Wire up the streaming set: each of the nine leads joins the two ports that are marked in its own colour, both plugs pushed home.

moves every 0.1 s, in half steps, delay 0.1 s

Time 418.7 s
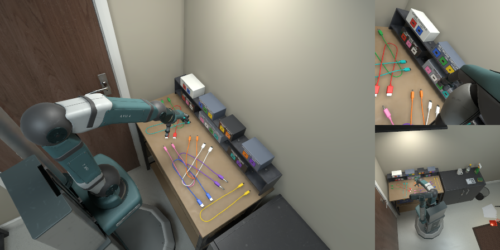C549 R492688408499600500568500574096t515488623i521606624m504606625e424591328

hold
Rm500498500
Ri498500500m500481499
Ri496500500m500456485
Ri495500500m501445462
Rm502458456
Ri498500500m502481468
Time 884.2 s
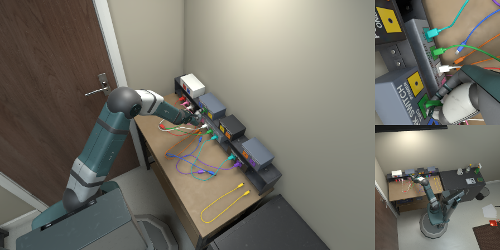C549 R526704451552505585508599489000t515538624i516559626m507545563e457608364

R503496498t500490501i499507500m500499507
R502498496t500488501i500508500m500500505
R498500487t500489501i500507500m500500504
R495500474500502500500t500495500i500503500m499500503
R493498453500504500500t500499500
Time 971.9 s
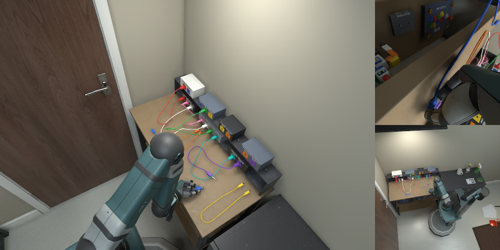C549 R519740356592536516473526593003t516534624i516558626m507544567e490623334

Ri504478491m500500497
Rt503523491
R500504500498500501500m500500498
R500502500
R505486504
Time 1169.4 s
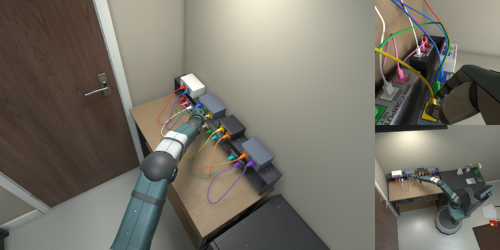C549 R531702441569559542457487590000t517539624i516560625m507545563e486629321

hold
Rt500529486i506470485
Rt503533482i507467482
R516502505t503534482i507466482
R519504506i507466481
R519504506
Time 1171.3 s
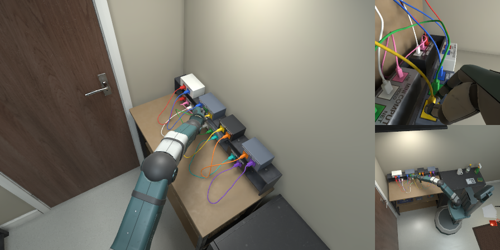C549 R532702441569559541458487590000t520539624i516559625m507545563e486630321

R526506505
R526506505500502500500t502540475
R528506504
R529508506
R528508504
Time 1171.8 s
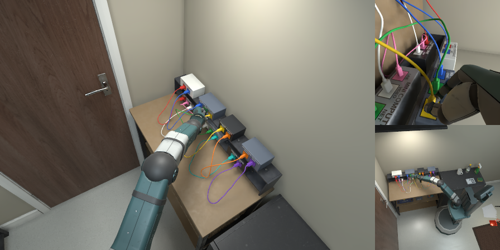C549 R533702441569559541458487590000t522540623i516559625m507545563e486630322

R528508504501504502500
hold
hold
R514504502500500500500
R503502500t500531484i506468484
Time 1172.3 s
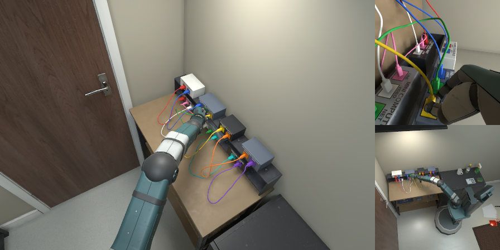C549 R533702441569559541458487590000t522540623i516559625m507545563e486630322

R503500500t500511496i502488496
Rt500499500i500501500
R504500499t500497500i500503500
Rt500496500i500505500
R501500502t497490500i500507500m500498503
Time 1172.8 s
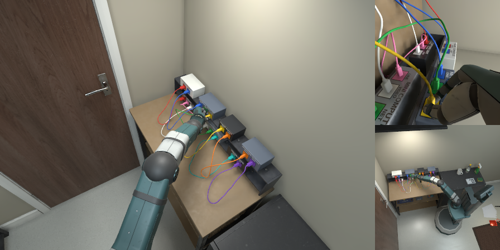C549 R533702441569559541458486590003t522537624i516563625m507545563e486629321

R500500500500500500500t495490500i499506500m500499504
R500500500t495494500i499506500m500498508
Ri499500500m500499507
Rt498500500m500500506
R499498498t499500501
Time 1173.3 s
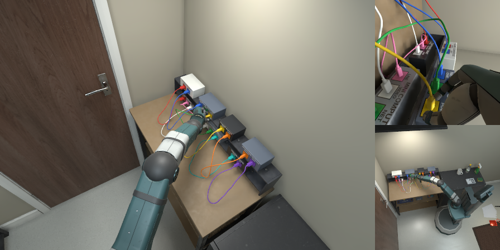C549 R533702441569559541458486590013t516528624i515569625m507543572e486629321

R496492495i500498500
R491484492i500497500m499500502
R478472487500498500500t499500500i500498500
R471464484500496500500
R480476487
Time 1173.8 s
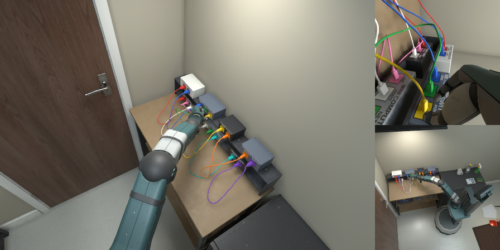C549 R529697439568559543456486589012t515528625i515566625m506543574e484623318

R494492495
hold
hold
hold
hold
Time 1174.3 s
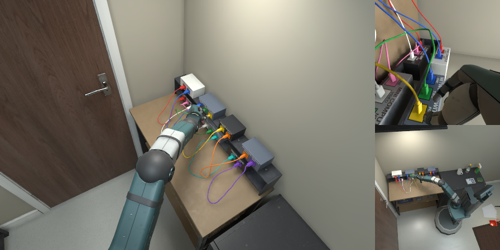C549 R528696438568559543456486589012t515528625i515566625m506543574e483622318

R478488487500498500500t500496500i500503500
R451474471500494500500
R432470459498492501500t500497500
R420478453497490502500
R407486445496488501500
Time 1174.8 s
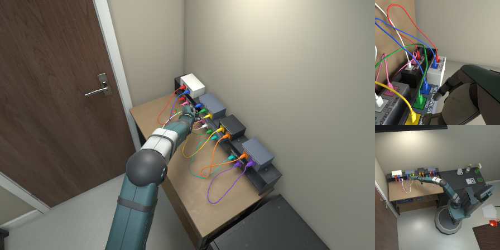C549 R514691430565560546452487587017t515524625i515569625m506543575e477611311

R395492439496486501500
R389498435494484502500
R412504449494488502500
R454504475
R486502495498498501500
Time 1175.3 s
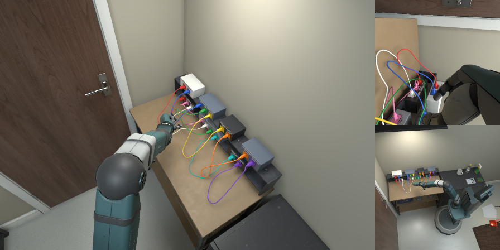C549 R491690417560562551443489581017t515524625i515569625m506543575e469601301

R498502501
hold
hold
hold
hold
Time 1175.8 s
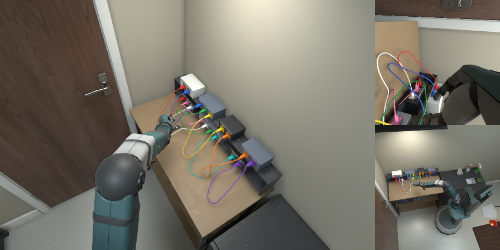C549 R491690417560563550442490581017t515524625i515569625m506543575e469601301

hold
hold
hold
hold
hold
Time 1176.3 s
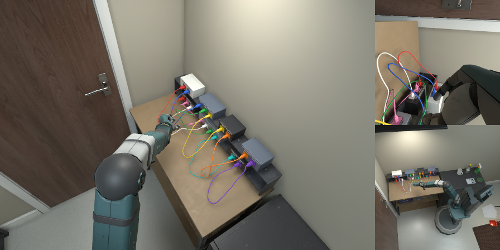C549 R491690417560563550442490581017t515524625i515569625m506543575e469601301

done
